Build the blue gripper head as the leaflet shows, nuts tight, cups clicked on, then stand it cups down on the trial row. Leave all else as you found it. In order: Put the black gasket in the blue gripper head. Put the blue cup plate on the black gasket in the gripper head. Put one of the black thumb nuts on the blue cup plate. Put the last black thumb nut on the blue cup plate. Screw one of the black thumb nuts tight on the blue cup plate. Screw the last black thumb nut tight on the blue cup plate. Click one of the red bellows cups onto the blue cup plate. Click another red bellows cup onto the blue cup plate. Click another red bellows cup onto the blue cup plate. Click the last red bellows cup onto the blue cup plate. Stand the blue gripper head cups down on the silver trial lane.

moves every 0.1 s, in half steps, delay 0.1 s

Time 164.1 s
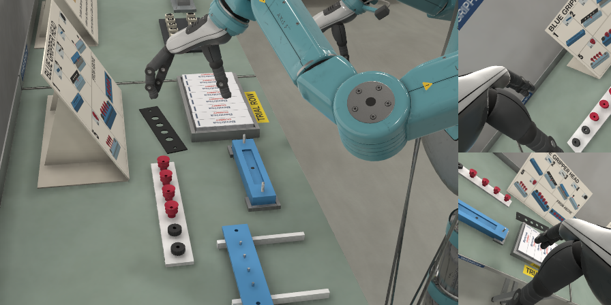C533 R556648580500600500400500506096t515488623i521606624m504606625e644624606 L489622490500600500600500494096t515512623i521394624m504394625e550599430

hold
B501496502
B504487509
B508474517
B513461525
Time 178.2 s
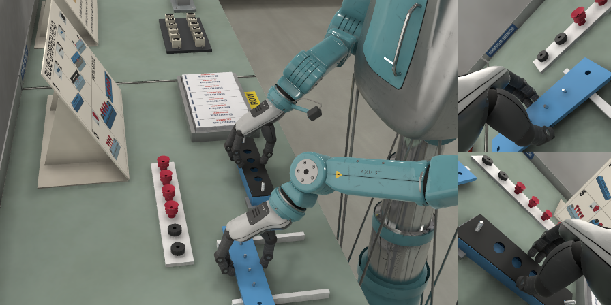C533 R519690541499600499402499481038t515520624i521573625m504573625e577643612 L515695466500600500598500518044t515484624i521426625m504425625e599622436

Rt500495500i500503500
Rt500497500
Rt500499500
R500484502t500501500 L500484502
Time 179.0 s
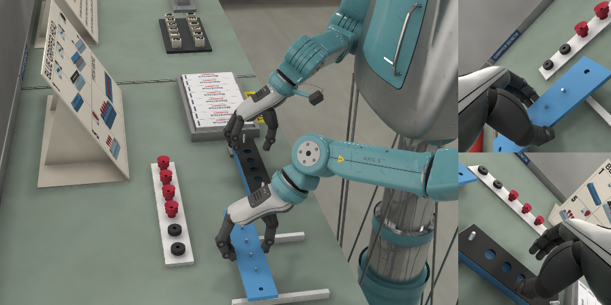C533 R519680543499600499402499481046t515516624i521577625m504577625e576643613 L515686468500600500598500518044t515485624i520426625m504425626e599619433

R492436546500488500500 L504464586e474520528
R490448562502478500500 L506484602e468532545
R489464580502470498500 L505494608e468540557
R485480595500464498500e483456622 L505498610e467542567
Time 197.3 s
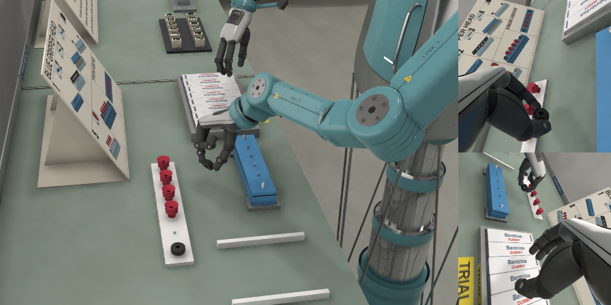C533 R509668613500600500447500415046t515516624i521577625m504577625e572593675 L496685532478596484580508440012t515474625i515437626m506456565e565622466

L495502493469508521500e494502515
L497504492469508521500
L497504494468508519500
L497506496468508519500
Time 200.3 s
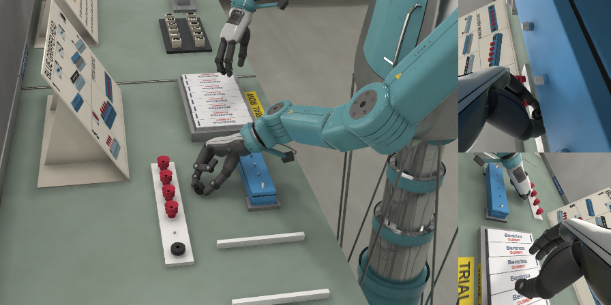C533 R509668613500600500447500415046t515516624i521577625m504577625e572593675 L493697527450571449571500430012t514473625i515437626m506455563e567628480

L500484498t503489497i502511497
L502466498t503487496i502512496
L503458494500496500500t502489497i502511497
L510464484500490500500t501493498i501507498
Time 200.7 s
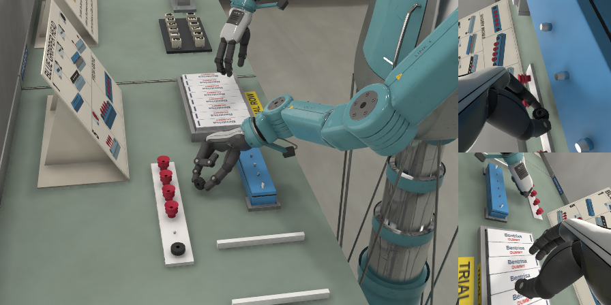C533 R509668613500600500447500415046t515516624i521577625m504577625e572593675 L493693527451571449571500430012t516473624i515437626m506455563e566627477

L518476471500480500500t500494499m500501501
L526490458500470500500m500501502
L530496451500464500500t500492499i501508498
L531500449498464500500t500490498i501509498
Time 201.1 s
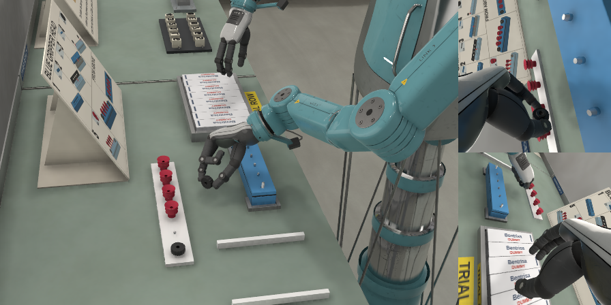C533 R509668613500600500447500415046t515516624i521577625m504577625e572593675 L498689520460571443582500442012t516474624i515437626m506456564e568627473

L531500449498464500500t500492498i501507498m500500499e515510494
L534502451500462500500t500491498i501509498e513508494
L531500449500462500500t500493498i501508498
L531502449498464500500t500491498i501509498
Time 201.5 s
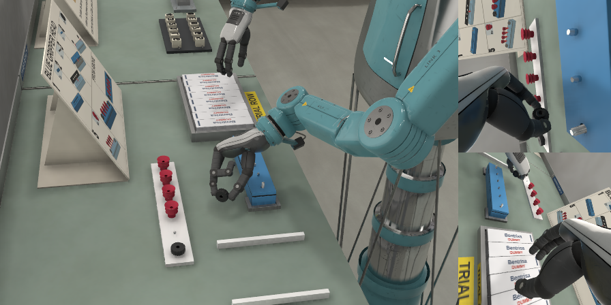C533 R509668613500600500447500415046t515516624i521577625m504577625e572593675 L505689509476571434594500466012t516473624i515436626m506456563e572630472

L530506453498464500500t501493498i501508498
L525512460500468500500i501507498
L517518473500480500500m500500501
L510524484
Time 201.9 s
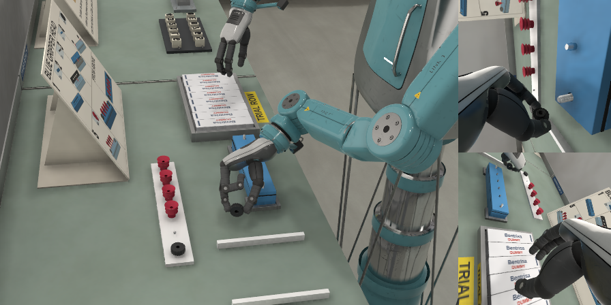C533 R509668613500600500447500415046t515516624i521577625m504577625e572593675 L511690500492571430599500489012t516473624i515437626m506456563e575632471

L503528495t500493499m500500502
L500528500
L500518500
hold
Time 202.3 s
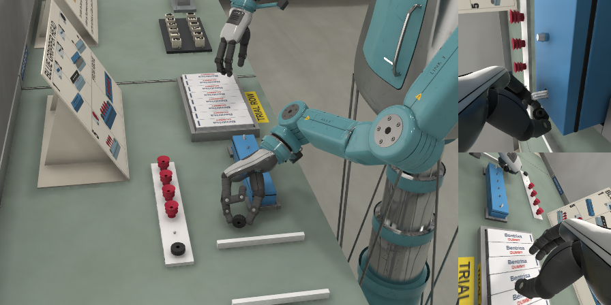C533 R509668613500600500447500415046t515516624i521577625m504577625e572593675 L512696499493571430600500490012t516473624i515436626m506456565e577633473

hold
hold
hold
L500504502
L500506502
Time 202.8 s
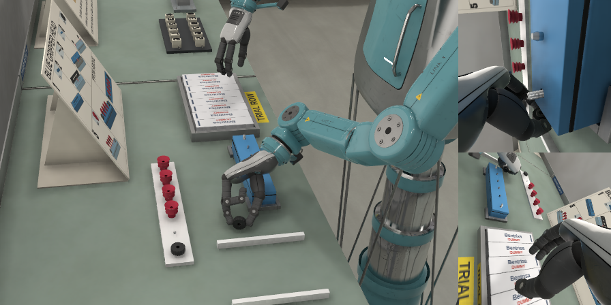C533 R509668613500600500447500415046t515516624i521577625m504577625e572593675 L512696498493571430600500490012t516473625i515436626m506456565e577633473

L500506500
L500506500
L500508500
L500508502
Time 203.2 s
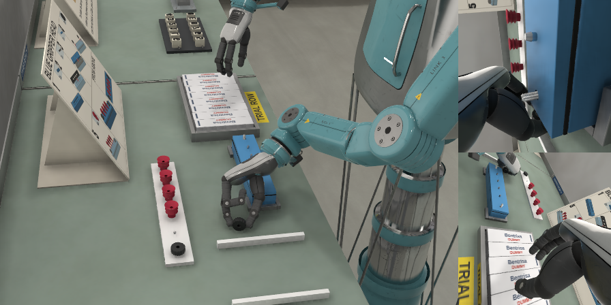C533 R509668613500600500447500415046t515516624i521577625m504577625e572593675 L512697499493571430600500490012t515473625i515437626m506456565e577634474

L500498500t501491498i501509498
Lt502491498m500499499
Lm500499498
hold
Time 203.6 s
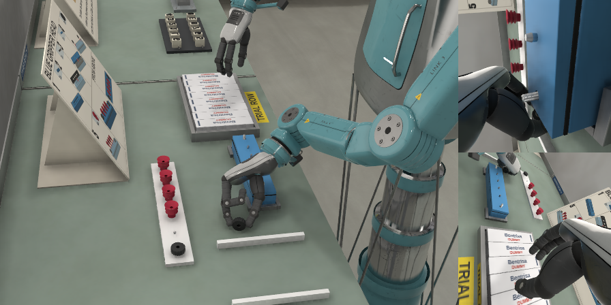C533 R509669613500600500447500415046t515516624i521577625m504577625e572593675 L512697499493571430600500490012t515473624i515437626m506455564e577634474

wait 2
Lt501494499i501505499
Lt500499500i500501500
Lt500501500i500499500
Lt500502500i500499500
Lt500502500i500498500
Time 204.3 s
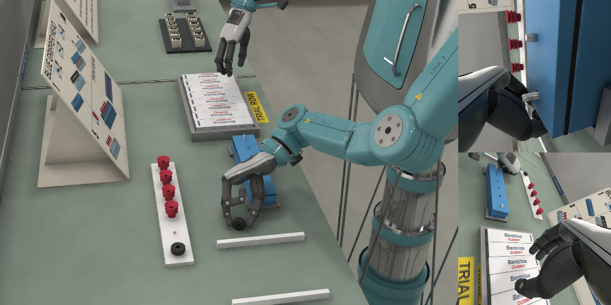C533 R509668613500600500447500415046t515516624i521577625m504577625e572593675 L512697499493571430600500490014t515474625i515436626m506455563e577634474

Lt500503500i500497500
Lt500506499i500491499m500501503
Lt500508500i500490499
Lt500505500m500501507
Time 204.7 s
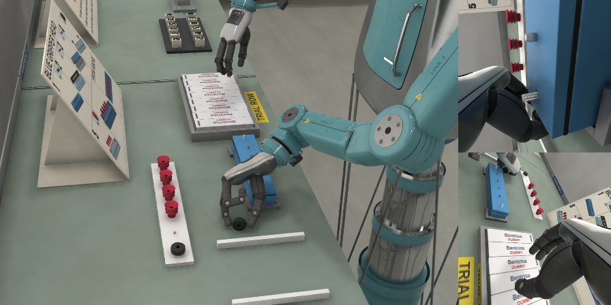C533 R509668613500600500447500415046t515516624i521577625m504577625e572593675 L512697499493571430600500490019t515477625i515432626m506455564e577634474

Lt500502500i500497500m500501507
Lm500500507
hold
L500498500506500499500
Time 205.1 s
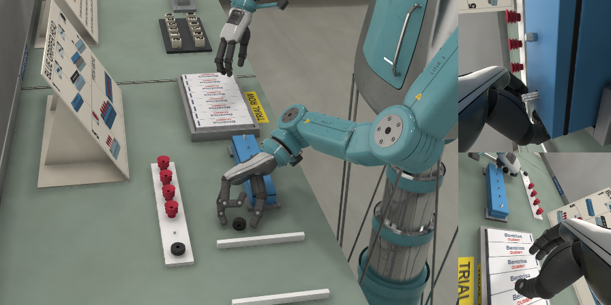C533 R509668613500600500447500415046t515516624i521577625m504577625e572593675 L512697499493571430600500490026t515482624i515424626m506457572e577634474

L500492498520500497500m500500501
L499484494532500498500
L499480492538500497500
L499482494540498496500
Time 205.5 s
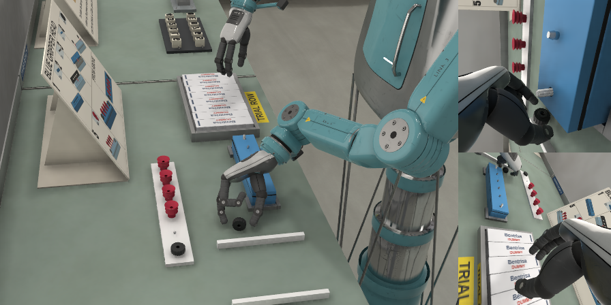C533 R509668613500600500447500415046t515516624i521577625m504577625e572593675 L512696499494579439600500490026t515482624i515425626m506456574e578633468

L499484494540498496500
L499486492540500496500
L499486490540500496500
L498490488540500496500e517480449
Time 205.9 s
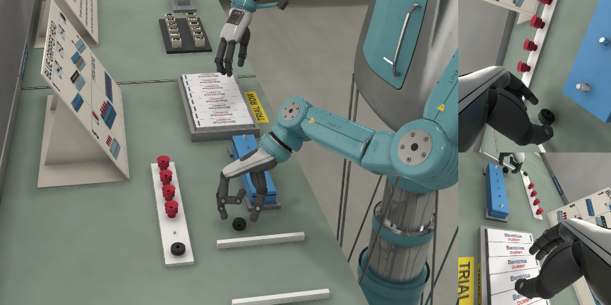C533 R509668613500600500447500415046t515516624i521577625m504577625e572593675 L512693498497593464600500491026t515482624i515425626m506456574e583631457

L498492488540500496500
L498494488540500496500
L500498488540500496500
L500500488540500496500
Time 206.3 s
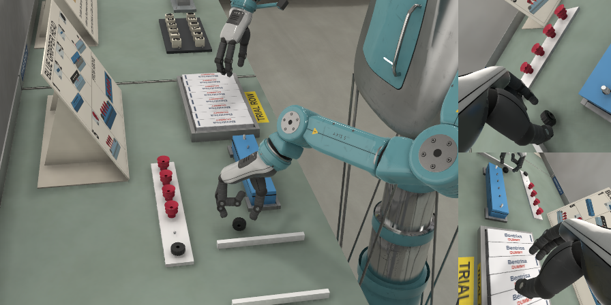C533 R509668613500600500447500415046t515516624i521577625m504577625e572593675 L512691497499600492600500491026t515482624i515425626m506456574e587627448

L498502486540500496500
L498502486540500496500
L498502486538500497500
L498502486538500497500
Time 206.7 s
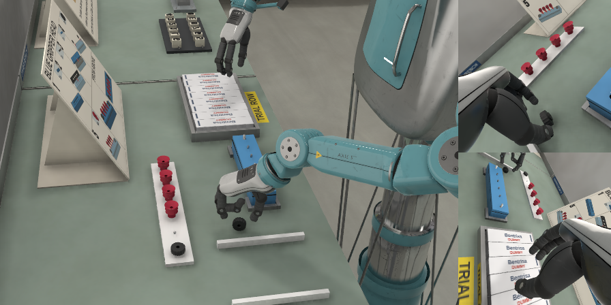C533 R509668613500600500447500415046t515516624i521577625m504577625e572593675 L512691496502598520600500490026t515482624i515425626m506456574e590623441

L500504488540500496500
L500506488538500497500
L498504488532500498500
L498502488524500497500
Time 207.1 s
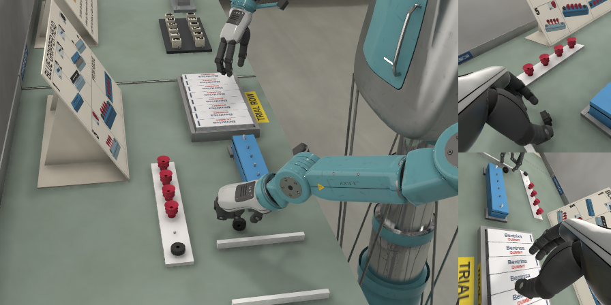C533 R509668613500600500447500415046t515516624i521577625m504577625e572593675 L512692494505589546599500490026t515482624i515425626m506456574e589618436

L499504490522498497500
L499506492526498496500
L501506492534500495500
L501502494530502498500
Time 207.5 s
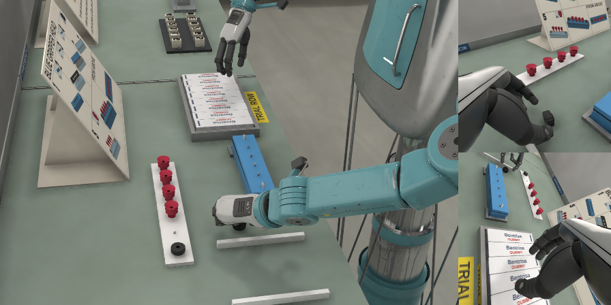C533 R509668613500600500447500415046t515516624i521577625m504577625e572593675 L511692492506580560600499491026t515482624i515425626m506456574e588617436

L501500496516500502500
hold
hold
L498502502
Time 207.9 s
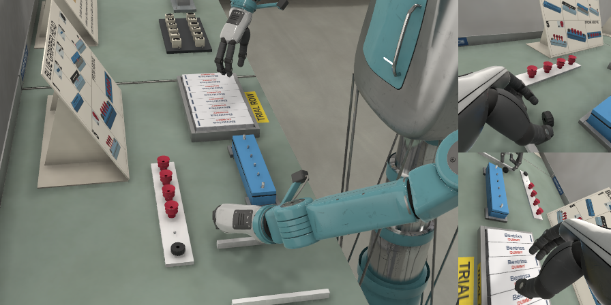C533 R509668613500600500447500415046t515516624i521577625m504577625e572593675 L511692492507571571600500491026t515482624i515425626m506456574e592623440

L501510508
L502518514t500497500i500503500
L504522518t500495500i500506500
L502520518
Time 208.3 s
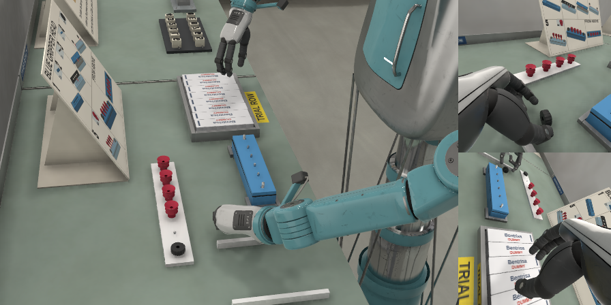C533 R509668613500600500447500415046t515516624i521577625m504577625e572593675 L512694493506571571600500491026t515481624i515425626m506456574e592625442

L501514510t500496500i500506500
Lt500496500i500506500
Li500506500
Lt500496500i500506500
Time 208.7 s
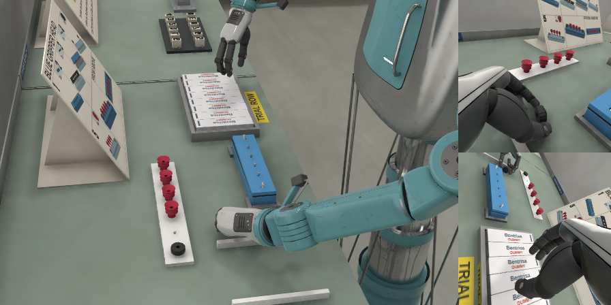C533 R509668613500600500447500415046t515516624i521577625m504577625e572593675 L512697495506571571600500491017t515476624i515432626m506456574e591627444

Lt500496500i500506500
Lt501500500i500502499
Lt500495499i501507498
Lt501490497i502511496m500500497
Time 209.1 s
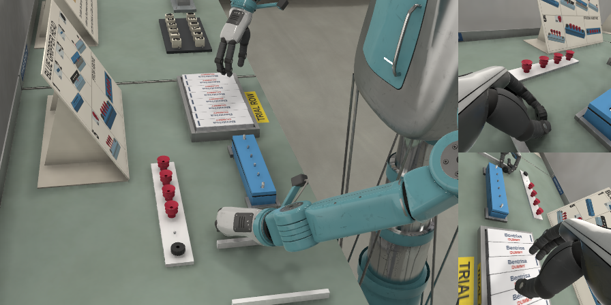C533 R509668613500600500447500415046t515516624i521577625m504577625e572593675 L512697495506571570600500491013t515474625i515436626m506456574e591627444

Lt501486496i502513496
L500494500492500499500m500500497
L500484502478500501500t501486497i502513496m500500497
L498476502470500502500m500500497e465436448
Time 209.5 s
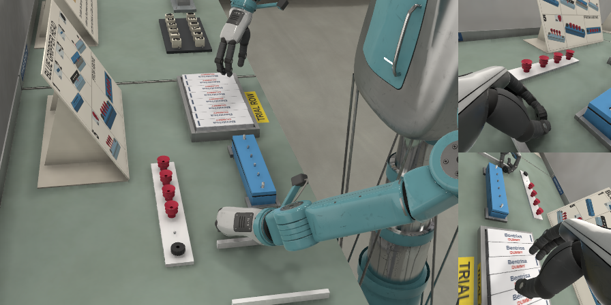C533 R509668613500600500447500415046t515516624i521577625m504577625e572593675 L512697495507572569600500491011t515473624i515438625m507456571e591626443

L501478504474500502500m500500497e460436459
L503482504480502503500
L503486506482502502500m500500497
L501486506480500501500
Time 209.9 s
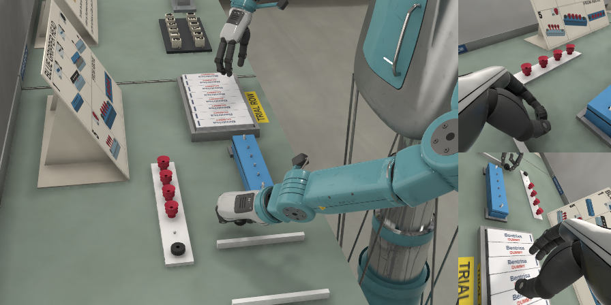C533 R509668613500600500447500415046t515516624i521577625m504577625e572593675 L512693496505584555600500490011t515473624i516438625m507456568e585614435

L501490506472498502500
L499494506464500503500m500500497
L499498506460500504500
L499498506460500504500
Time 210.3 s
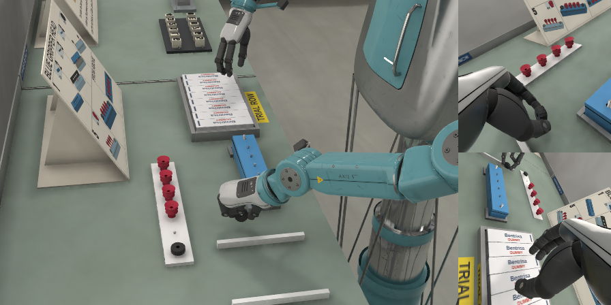C533 R509668613500600500447500415046t515516624i521577625m504577625e572593675 L512691496504593538599499490012t515473624i516438625m507456565e589619437

L499498508460500506500
L499500508460500506500
L499500508458500504500
L501502510458500504500e474514534
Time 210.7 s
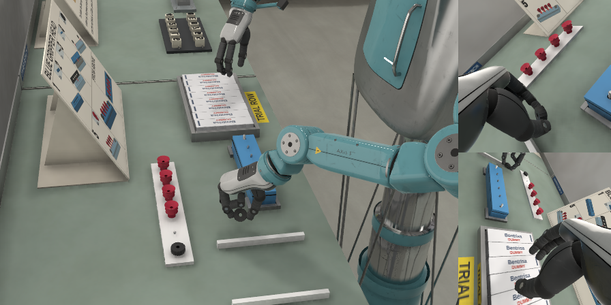C533 R509668613500600500447500415046t515516624i521577625m504577625e572593675 L512691497501599510600500490012t515473624i516438625m507456563e588624442

L499502510460500504500
L499502510460500504500
L501504510460500504500
L501504510460500504500
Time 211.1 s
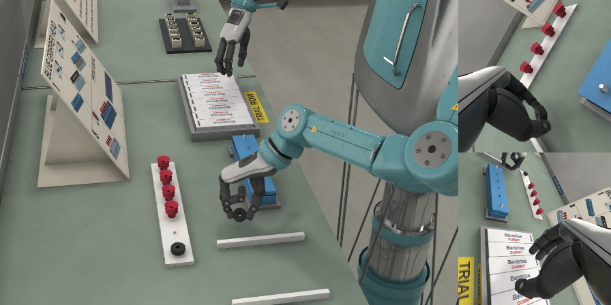C533 R509668613500600500447500415046t515516624i521577625m504577625e572593675 L512692497498598481600500491011t515473624i516438625m507456563e584627450

L501504510460500504500
L499506508460500504500
L499508508460500504500
L501512508460500504500
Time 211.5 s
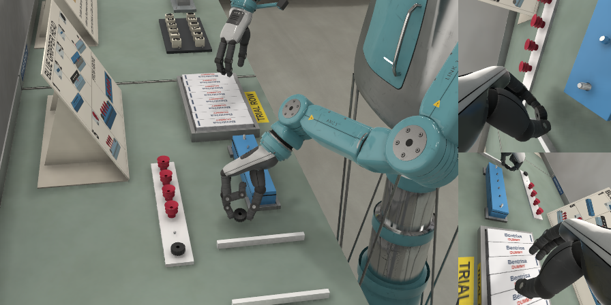C533 R509668613500600500447500415046t515516624i521577625m504577625e572593675 L512692498496589454600500491011t515473624i516438625m507456563e579630460

L501522508462500503500
L501528506466500503500
L501520504478500501500
L500508502
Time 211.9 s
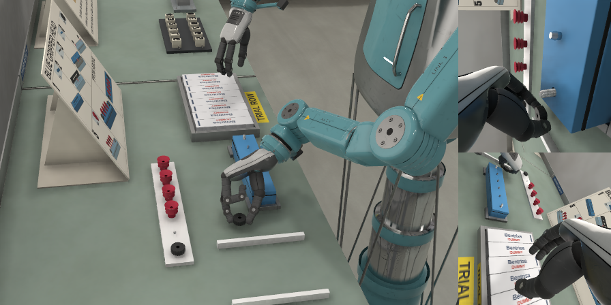C533 R509668613500600500447500415046t515516624i521577625m504577625e572593675 L512696499494573432600500491011t515473624i516438625m507456563e576633472

hold
hold
L500502500
L500504500
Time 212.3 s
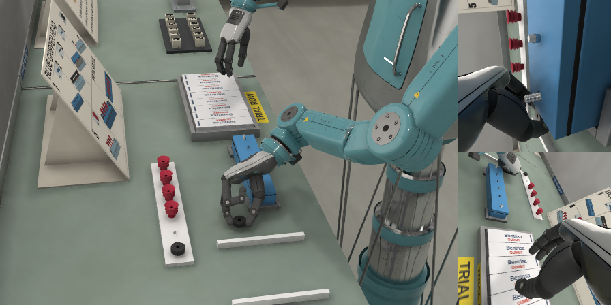C533 R509668613500600500447500415046t515516624i521577625m504577625e572593675 L512697499494571429600500491011t515473624i516438625m507456563e576633474

L500506500
L500508500
L500508500
L502508500
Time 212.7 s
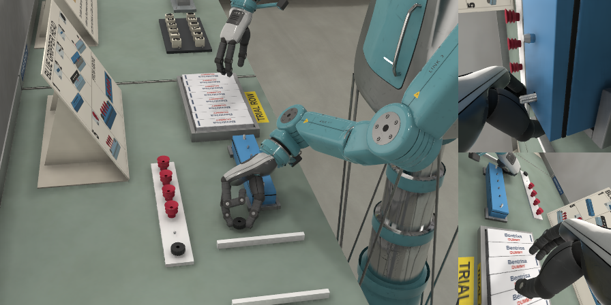C533 R509668613500600500447500415046t515516624i521577625m504577625e572593675 L512698499494571430600500491011t515473624i516438625m507456563e576633474

L502506500e494498501
L500500500e500500500
hold
hold
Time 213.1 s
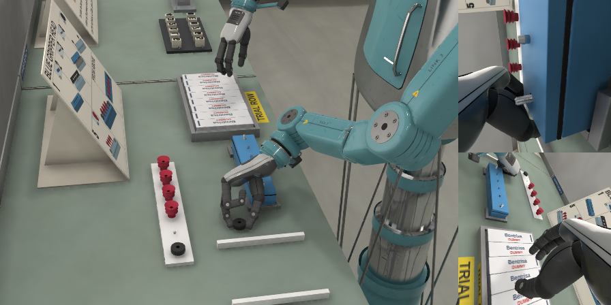C533 R509668613500600500447500415046t515516624i521577625m504577625e572593675 L512698499494571429600500491011t515473624i515438625m507456563e576633475

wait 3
Lt501493498i501506498
Lt500499500i500500501
Lt500501500i500499500
Lt500502500i500498500
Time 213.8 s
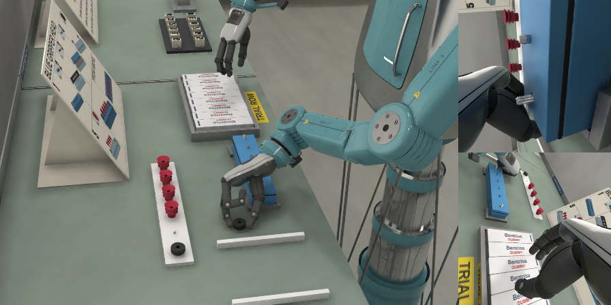C533 R509668613500600500447500415046t515516624i521577625m504577625e572593675 L512698499494571430600500491013t515474624i515437626m507456563e576633475

Lt500502500i500498499
Lt500502500i500497500
L500500500t500508500i500489500m500499503
Lt500509500i500486500m500501504
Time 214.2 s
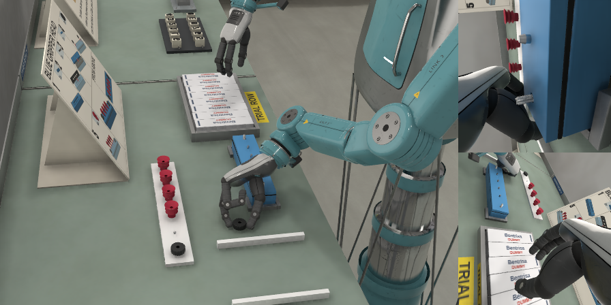C533 R509668613500600500447500415046t515516624i521577625m504577625e572593675 L512698499494571430600500491016t515477624i515435625m507456563e576633475

Lt500505500i500487500m500500506
Lt501500500i500496500m500500506
Li500501500m499500506
Li500503500m499500505
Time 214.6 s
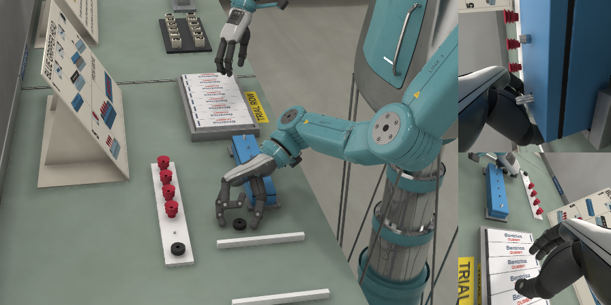C533 R509668613500600500447500415046t515516624i521577625m504577625e572593675 L512698499494571430600500491029t515483624i515422625m507456570e576633475

L501490504t500496500
L502470514t500499500
L502464514506504499500
L501472504513510494500
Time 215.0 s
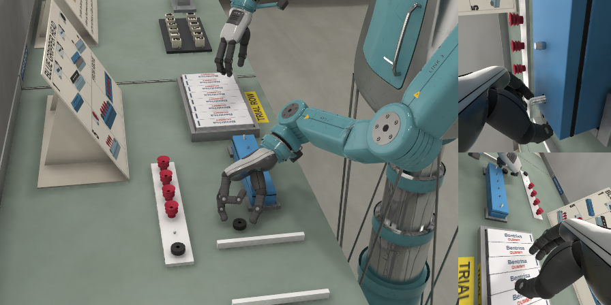C533 R509668613500600500447500415046t515516624i521577625m504577625e572593675 L512694501493571430600500490025t515480624i515424625m506456574e576633474

L499484496523514491500t500501500
L499490492527518490500
L499494492531520490500
L501494492531520490500
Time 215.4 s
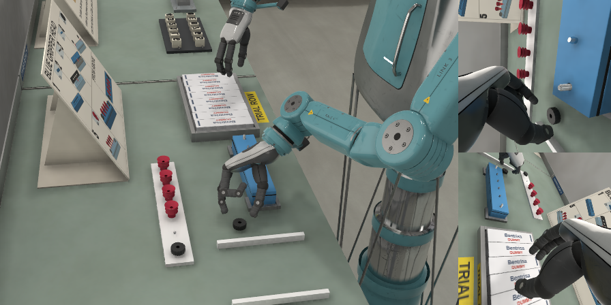C533 R509668613500600500447500415046t515516624i521577625m504577625e572593675 L512692500491582443598496479026t515481624i515424625m506456574e578631464

L501494492531518490500
L499496492531518488500
L499496490531520488500
L499496490531520490500
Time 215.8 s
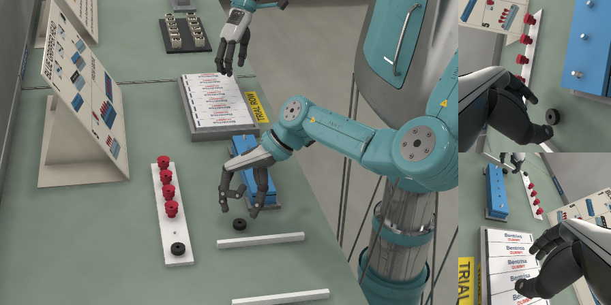C533 R509668613500600500447500415046t515516624i521577625m504577625e572593675 L512691500492593464593494465026t515482624i515424625m506456574e581627452

L499496490531520490500e503466451
L499496490531520490500e498462456
L498498488531520488500
L498498488531520488500
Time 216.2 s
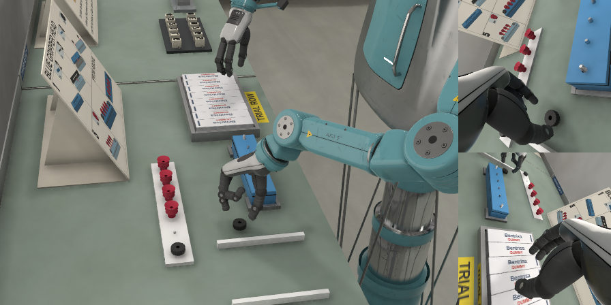C533 R509668613500600500447500415046t515516624i521577625m504577625e572593675 L512690499495599486587497450026t515482624i515424625m506456574e581620443

L496498488525514490500
L497498494514506496500
hold
hold
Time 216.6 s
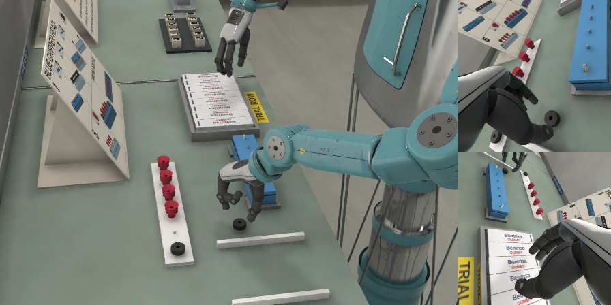C533 R509668613500600500447500415046t515516624i521577625m504577625e572593675 L512690498500600500582500443026t515482624i515424625m506456574e580614438

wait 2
Rt500497501i500504501m500495498
Rt500489502i498513502m500480487
Rt500479500i496521500m501472472
Rt500476498i495520498m502472458
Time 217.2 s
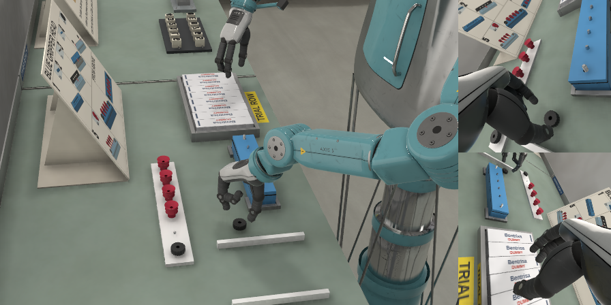C533 R509668613500600500447500415051t515510626i520586627m504564618e572593675 L512690498500600500582500443026t515482624i515424625m506456574e580614438

Rt500482497i496516496m502486464
Ri498509498m501495478
hold
Rm500499497
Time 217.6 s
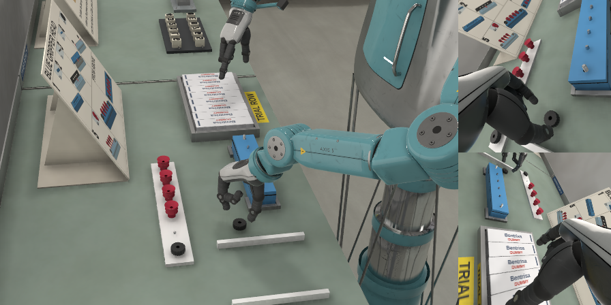C533 R509668613500600500447500415071t515489623i516605624m506544577e572593675 L512690498500600500582500443026t515482624i515424625m506456574e580614438

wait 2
Rm500500499
R500500498t500506502i499493502 L500498500
R501504464t500513502i499487502 L500476500
R503508419t500517501i500483501 L500446498
R503510391500502500500t500512500i500487500 L501428494
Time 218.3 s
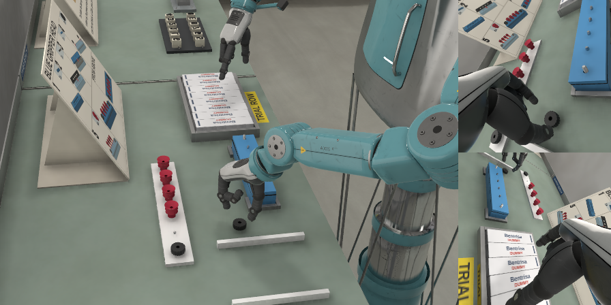C533 R509669611500600500448500415064t515493624i515600625m506543574e572595674 L512688498500600500582500443026t515482624i515424625m506456574e580614437

R504510384t500509500i500490500 L507426491
R504510384t500510500i500489500 L518430481
R504510386500502500500t500514500i500488500 L530434470
R504510386i500490500 L545450449500504500500
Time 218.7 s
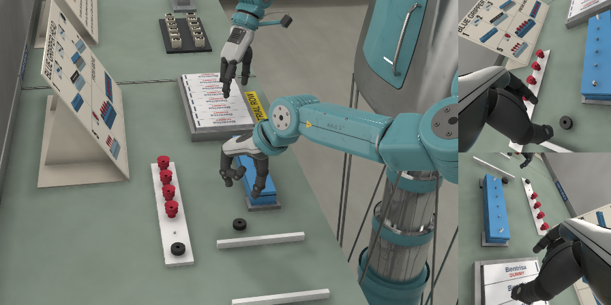C533 R510671588501600500447500415040t515508625i515583626m506543574e567612663 L514673496500600500582500443026t515482624i515424625m506456574e582607431

R504510386500502502500t500508500i500495500 L557466433500506498500
R504510384t500501500i500497500 L566484424500506498500
R504510386t500502500 L570494422
R504510386500502500500t500502499i500495499m500500499 L563510431502504500500
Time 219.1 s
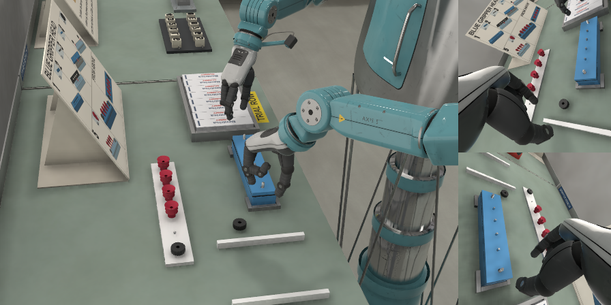C533 R511673564500600500446500416025t515519625i515574625m506543574e562626645 L525665483500600499581500441026t515482624i515424625m506456574e594597421

R504510386t500501500i500499500m500501500 L551520442
R504510386 L531520463500502498500
R502510387m500500501
R504510386i500501500
